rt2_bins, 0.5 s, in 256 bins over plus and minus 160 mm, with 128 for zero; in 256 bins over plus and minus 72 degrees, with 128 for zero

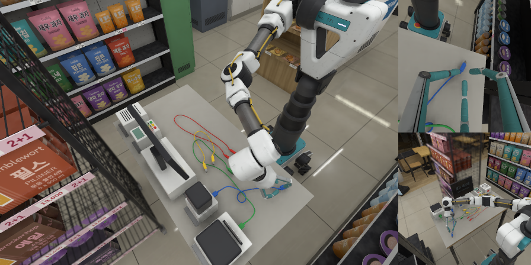R 453 253 54, -51 25 -82, 28 95 12, 27, tips 0 -20 199, 17 10 200, -17 10 199. Base. Camera 831 341 801, -30 -52 -80, -82 56 -6

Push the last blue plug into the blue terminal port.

0 119 119 121 158 116 126 215 128 128 128 128 128 128 128 128 128 128 128 128
